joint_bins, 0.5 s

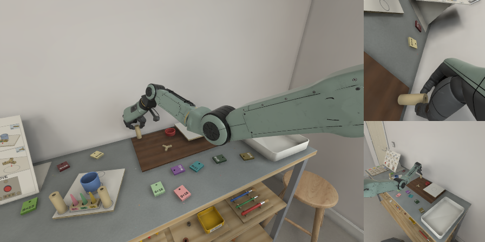R joints -17 52 49 20 -59 -73, 868 289 85, 50 -13 -86, 26 97 0, 9, tips 19 35 148, 21 73 150, 8 53 80, -13 49 72. Torso joints 614. Base. Camera 77 376 500, 81 -36 -46, -43 -90 -5

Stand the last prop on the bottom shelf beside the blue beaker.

95 109 188 67 101 212 0 128 128 128 128 128 128 128 129 126 128 129 126 128 128 128 128
